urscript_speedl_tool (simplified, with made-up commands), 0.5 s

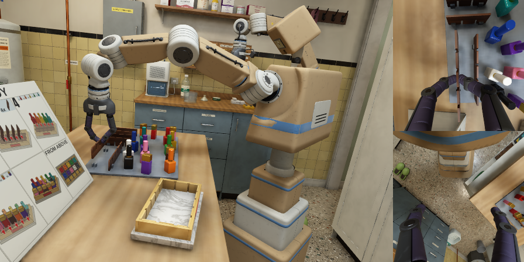R 190 83 1222, 0 100 0, -68 0 -73, 126, tips 0 -74 146, 0 74 147. L -281 285 791, -2 98 20, 100 1 7, 0, tips 0 6 145, 0 -8 146. Base. Camera 1223, 3 27 96, 99 -10 0

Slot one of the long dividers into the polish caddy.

right: speedl(in_tool([0.000, 0.000, 0.000, 0.00, 0.00, 0.00]), a=5)
right: rq_move(0)
right: set_thumb([0.000, 0.000, 0.000])
right: set_index([0.000, 0.000, 0.000])
left: speedl(in_tool([-0.126, 0.131, -0.116, 0.01, -0.02, 0.10]), a=5)
left: rq_move(255)
left: set_thumb([0.000, 0.000, 0.000])
left: set_index([0.000, 0.000, 0.000])
set_base([0.000, 0.000, 0.000])
